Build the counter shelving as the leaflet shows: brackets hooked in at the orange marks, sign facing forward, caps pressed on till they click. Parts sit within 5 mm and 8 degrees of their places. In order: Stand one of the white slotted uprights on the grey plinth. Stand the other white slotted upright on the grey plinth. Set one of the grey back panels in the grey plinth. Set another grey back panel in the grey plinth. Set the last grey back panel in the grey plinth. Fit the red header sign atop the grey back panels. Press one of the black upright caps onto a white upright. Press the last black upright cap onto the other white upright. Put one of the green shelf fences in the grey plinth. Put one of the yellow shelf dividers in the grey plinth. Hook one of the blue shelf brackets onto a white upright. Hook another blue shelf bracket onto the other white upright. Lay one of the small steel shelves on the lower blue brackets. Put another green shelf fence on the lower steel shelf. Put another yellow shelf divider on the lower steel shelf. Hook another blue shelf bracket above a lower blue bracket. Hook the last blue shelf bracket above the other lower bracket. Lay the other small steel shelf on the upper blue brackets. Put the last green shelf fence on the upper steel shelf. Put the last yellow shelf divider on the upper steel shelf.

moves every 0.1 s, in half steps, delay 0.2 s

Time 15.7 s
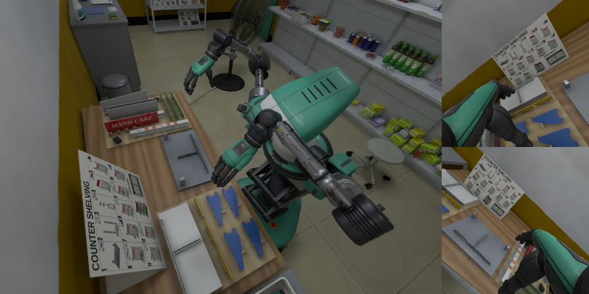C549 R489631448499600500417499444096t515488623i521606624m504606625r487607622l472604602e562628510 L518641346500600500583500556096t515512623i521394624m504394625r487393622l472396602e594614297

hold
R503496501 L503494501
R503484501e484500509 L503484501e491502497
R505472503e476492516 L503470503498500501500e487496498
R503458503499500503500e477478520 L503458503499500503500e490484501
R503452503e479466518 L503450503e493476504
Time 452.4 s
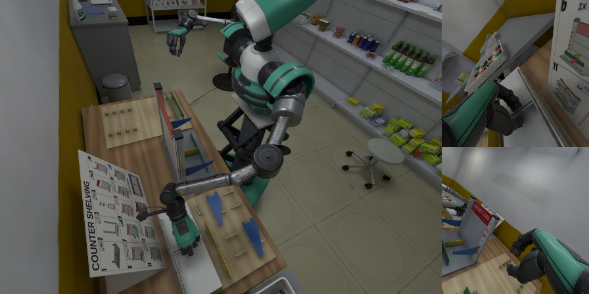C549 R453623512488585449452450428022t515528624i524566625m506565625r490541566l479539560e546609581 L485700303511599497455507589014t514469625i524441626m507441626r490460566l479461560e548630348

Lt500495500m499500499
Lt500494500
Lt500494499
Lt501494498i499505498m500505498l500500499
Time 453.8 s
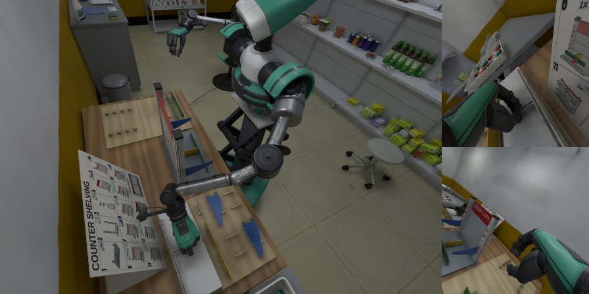C549 R453623512488585449452450428022t515528624i524566625m506565625r490541566l479539560e546609581 L485700302511599497455508589004t514463624i523444626m507443625r490460559l479460554e548630348

L500414500
L501388502r500499499l500499498
L501372502
L500368500e509450484
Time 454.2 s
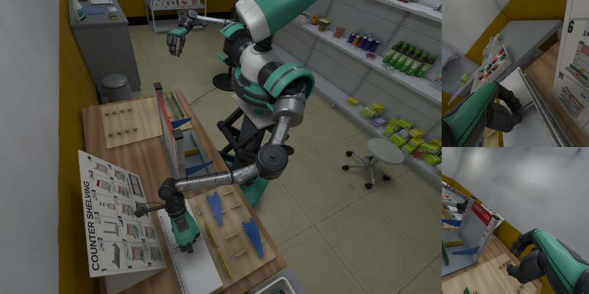C549 R453623512488585449452450428022t515528624i524566625m506565625r490541566l479539560e546609581 L485689302512599497455508589004t514463624i523444626m507444625r490459557l478459552e550627346

L500368500r499498499e504448488
L500368500e501450491
L499368504501502502500e500454494
L503370508499504503500e506446494
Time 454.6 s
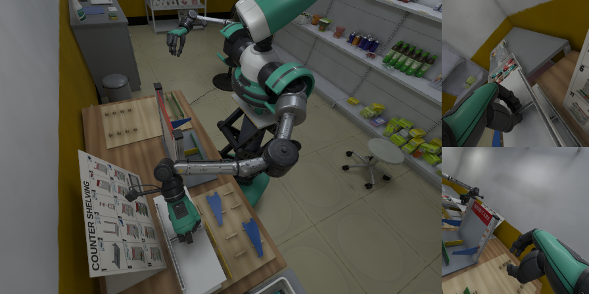C549 R453623512488585449452450428022t515528624i524566625m506565625r490541566l479539560e546610581 L485663302511599497455508589004t514463624i523444626m507444625r490457556l478458551e553618343

L502368512494510508500e523434492
L503370520491518516500e535438490
L504374530485528524500e558454489
L506380538481534532500e570470489
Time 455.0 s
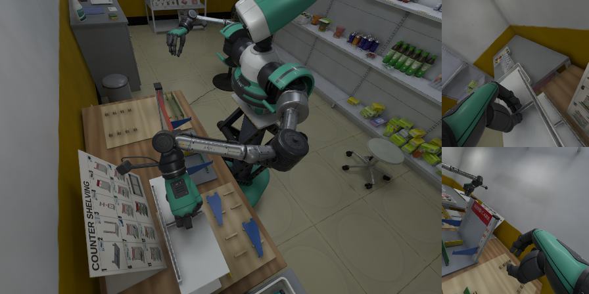C549 R453623512488585449452450428022t515528624i524566625m506565625r490541566l479539560e546610581 L485636304507600494459508591004t515463624i523444626m507444625r490457556l478458550e554606341

L508394544479540537500
L507410546477542537500
L507424546477544537500
L504436545476546535500
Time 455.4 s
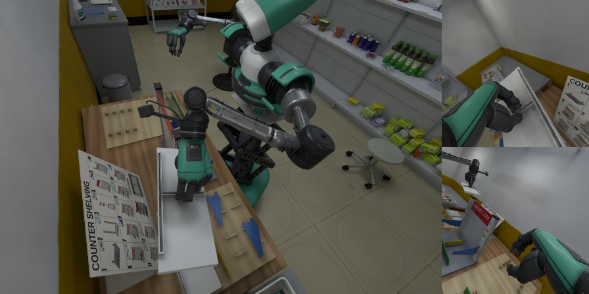C549 R453623512488585449452450428022t515528624i524566625m506565625r490541566l479539560e546609581 L485613311481597482480514597004t514463624i523444626m507444625r490457556l478458550e568599339

L506448544476548535500
L506460544477550533500
L506472542477550531500
L504482543476552529500
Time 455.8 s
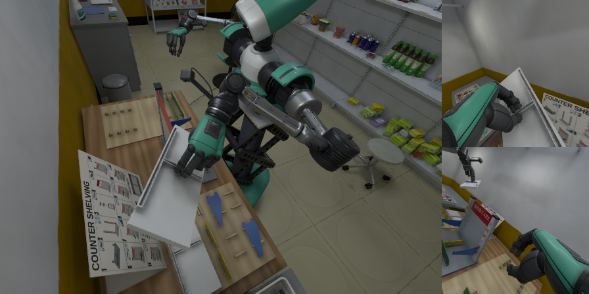C549 R453623512488585449452450428022t515528624i524566625m506565625r490541566l479539560e546609581 L485601320452584477506529595004t514463624i523444626m507444625r490457556l478458550e586601340

L501492542473552528500
L503498541473552528500
L503502541475554525500e576512544
L503502541473554522500
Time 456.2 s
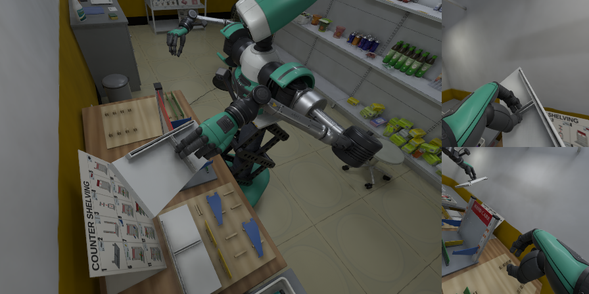C549 R453623512488585449452450428022t515528624i524566625m506565625r490541566l479539560e546609581 L485597329430569485531549581004t514463624i523444625m507444625r490457556l478458550e606603346

L501502542473554520500
L500502538473554515500
L501502529477544512500
L500498519482532508500
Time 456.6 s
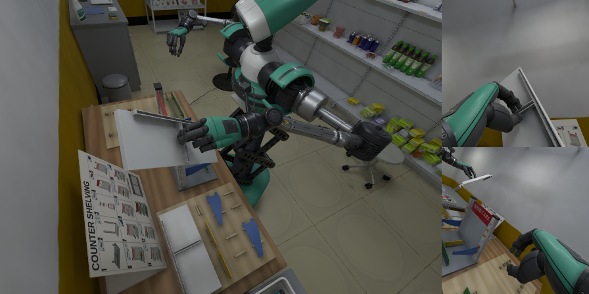C549 R453623512488585449452450428022t515528624i524566625m506565625r490541566l479539560e546610581 L485597339418557502549568555004t514463624i523444625m507444625r490457556l478458550e619604353

L501498515487524506500
L500498513489522506500
L499496517485526507500
L497496530477538506500e479434501
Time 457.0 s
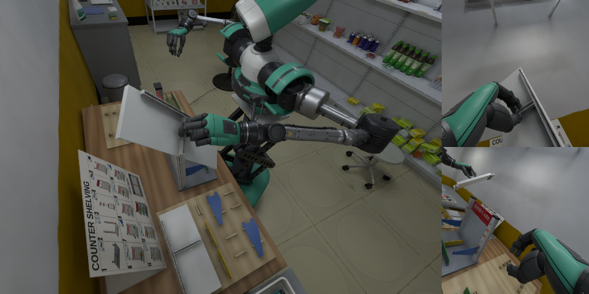C549 R453623512488585449452450428022t515528624i524566625m506565625r490541566l479539560e546610581 L485597344417554514555576534004t514463624i523444625m507444625r490457556l478458550e621598356

L495498542470550504500e467448490
L496500546466554501500e458464482
L496500546466554499500e454478477
L496496546465554497500e453488473
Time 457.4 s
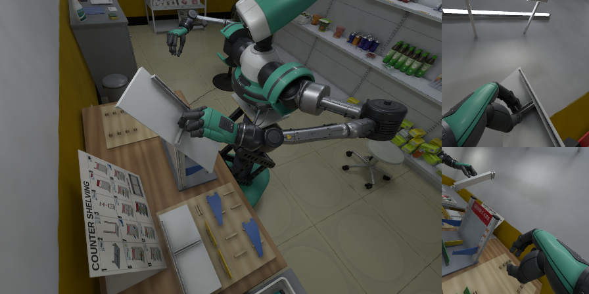C549 R453623512488585449452450428022t515528624i524566625m506565625r490541566l479539560e546609581 L484597351421555528558581504004t514463624i523444625m507444625r490457556l478458550e618585356

L496494546465552495500e446492472
L496494546464550493500e445490474
L494494546461550492500e439470482
L493492549460548488500
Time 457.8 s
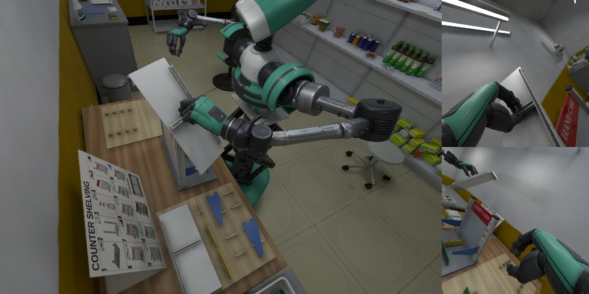C549 R453623512488585449452450428022t515528624i524566625m506565625r490541566l479539560e546609581 L484597361436566540554575463004t514463624i523444625m507444625r490457556l478458550e608582351

L492492553460546486500
L494492557460546482500
L494492557460544480500
L491492556459540478500
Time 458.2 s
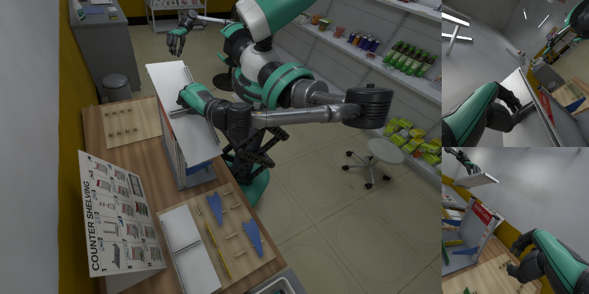C549 R453623512488585449452450428022t515528624i524566625m506565625r490541566l479539560e546609581 L484597371456582538541555428004t514463624i523444625m507444625r490457556l478458550e595572350

L493494555459538478500e427442539
L494496552461536477500e430462530
L496496546466530480500e439478520
L496494533474522485500e455488511
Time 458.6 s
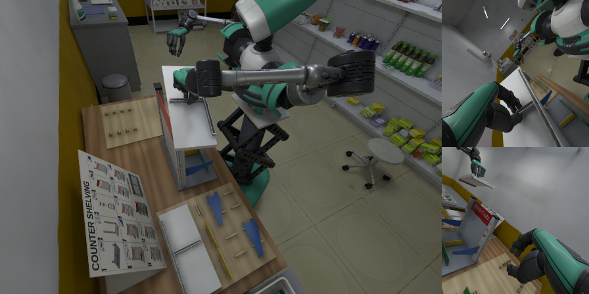C549 R453623512488585449452450428022t515528624i524566625m506565625r490541566l479539560e546609581 L483597381479596521523525406004t514463624i523444625m507444625r490457556l478458550e579556358

L499496522482514491500e470498504
hold
L501498502
hold
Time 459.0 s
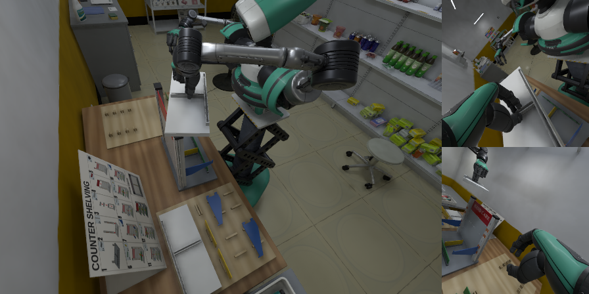C549 R453623512488585449452450428022t515528624i524566625m506565625r490541566l479539560e546609581 L483597387491599506511507401004t514463624i523444625m507444625r490457556l478458550e569554361

hold
Le498506494
L501498502500502500500t504477491i498510496e497524478
Le494540464
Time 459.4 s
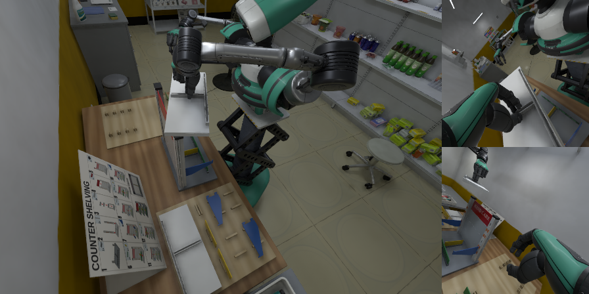C549 R453623512488585449452450428022t515528624i524566625m506565625r490541566l479539560e546610581 L483597387491599506511507401004t514463624i523444625m507444625r490457556l478458550e569554361

Le493546460
Le492546465
Le489548468
Le488548470
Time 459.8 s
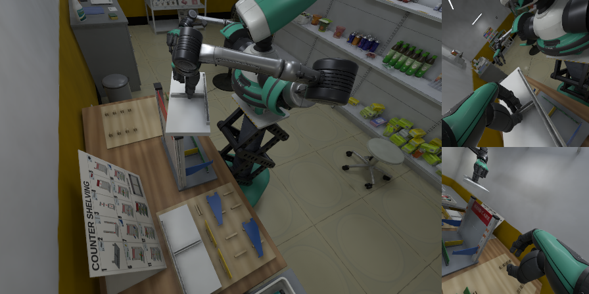C549 R453623512488585449452450428022t515528624i524566625m506565625r490541566l479539560e546610581 L483597387491599506510507401004t515463624i524444626m507444625r490457556l478458550e568560355

Le487546473
Le486544477
Le483544480
Le484544482
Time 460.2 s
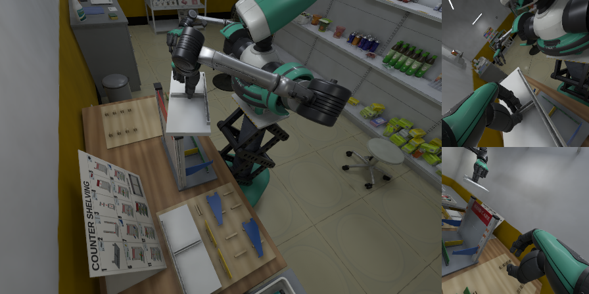C549 R453623512488585449452450428022t515528624i524566625m506565625r490541566l479539560e546610581 L483597387491599506510507401004t515463624i524444626m507444625r490457556l478458550e566570349

Le485536486
hold
hold
hold
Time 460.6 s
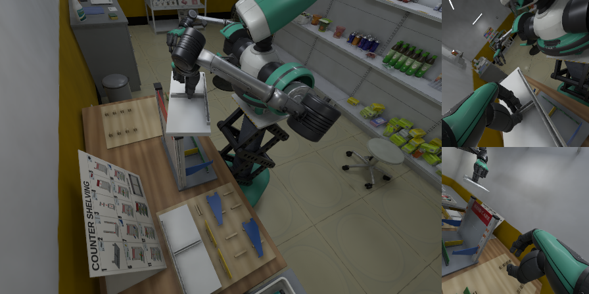C549 R453623512488585449452450428022t515528624i524566625m506565625r490541566l479539560e546610581 L483597387490599506510507401004t515463624i524444626m507444625r490457556l478458550e563578345

L502516518500496500500e509494501
L500534538499490498500e515492501
L500542570499482498500e515496499
L498538594500474500500e511494501
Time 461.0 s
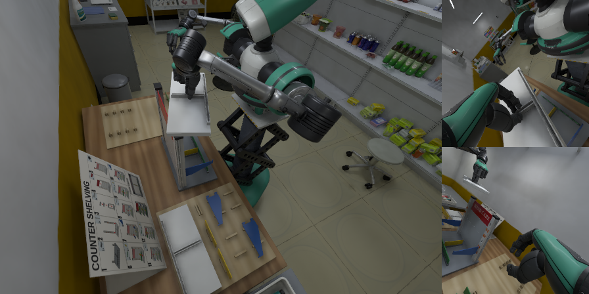C549 R453623512488585449452450428022t515528624i524566625m506565625r490541566l479539560e546609581 L483599389491599506512507401004t515463624i524444626m507444625r490457556l478458550e563579345

L499542604501468502500e508490504
L499550597501466502500e504488505
L500580570500474500500e498500501
L501608540500484500500e497516492
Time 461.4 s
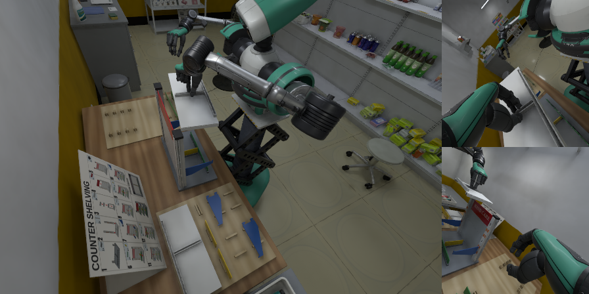C549 R453623512488585449452450428022t515528624i524566625m506565625r490541566l479539560e546610581 L483608407490599504530506405004t515463624i524444626m507444625r490457556l478458550e565577345

L501622516e496528489
L501616508e495522491
L501610504e491512497
L501600502501500502500
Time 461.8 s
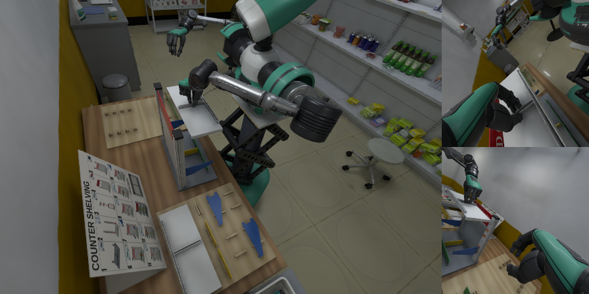C549 R453623512488585449452450428022t515528624i524566625m506565625r490541566l479539560e546609581 L483630415490600502540506408004t515463624i524443626m507444625r490457556l478458550e564579344

L500596500e482504502
L499594498e477508501
L494590496e471514501
L487582494t502478491e463518504
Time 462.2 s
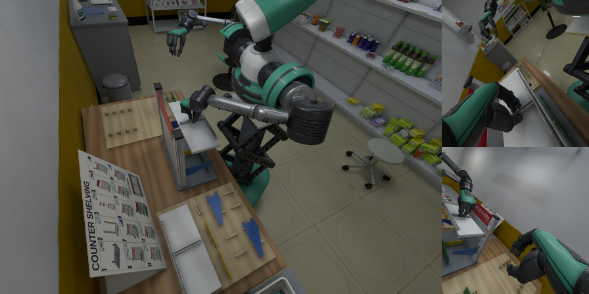C549 R453623512488585449452450428022t515528624i524566625m506565625r490541566l479539560e546610581 L483651415490599503540507408004t515463624i524443626m507444625r490457556l478458550e561581344

L484566491e468512504
L485546492
L492524496
hold
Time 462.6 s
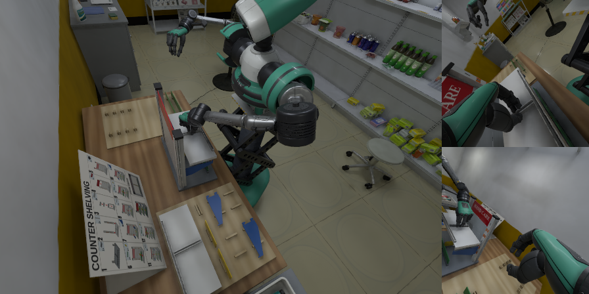C549 R453623512488585449452450428022t515528624i524566625m506565625r490541566l479539560e546610581 L480667414490599503539507408004t515463624i524443626m507444625r490457556l478458550e554584345

hold
L500496500
hold
hold
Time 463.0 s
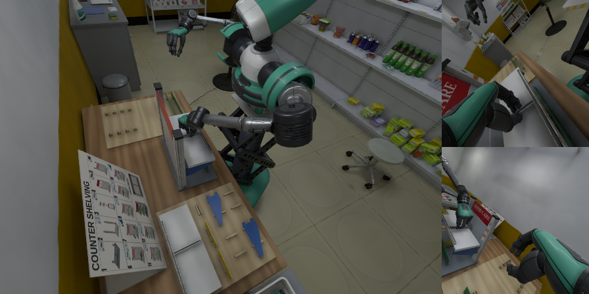C549 R453623512488585449452450428022t515528624i524566625m506565625r490541566l479539560e546609581 L480669414490599503539507408004t515463624i524443626m507444625r490457556l478458550e552585345

L495500497502500499500
L492504496504502499500
L487508494
L487512494e490506501
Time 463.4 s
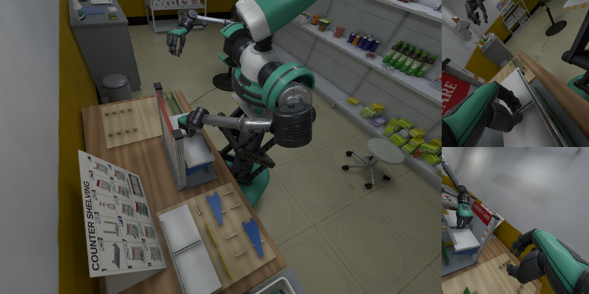C549 R453623512488585449452450428022t515528624i524566625m506565625r490541566l479539560e546609581 L479669413490599504540507408004t515463624i524443626m507444625r490457556l478458550e552586345

L491516497e487500504
L496520499e487502504
L496518499501500502500e489504504
L497514497
